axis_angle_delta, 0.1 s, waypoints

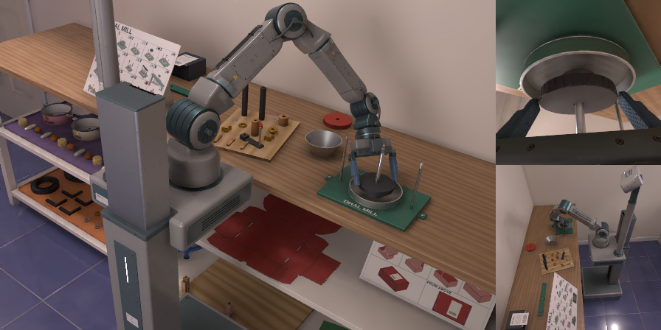R 428 -386 60, -42 -50 -76, 76 -65 0, 110. Base. Camera -876 -844 929, 69 49 -53, 60 -80 4

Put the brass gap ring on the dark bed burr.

position: 0.0 0.0 2.0; rotation: -0.97 0.09 0.23 0.2
base: 0.0 0.0 0.0
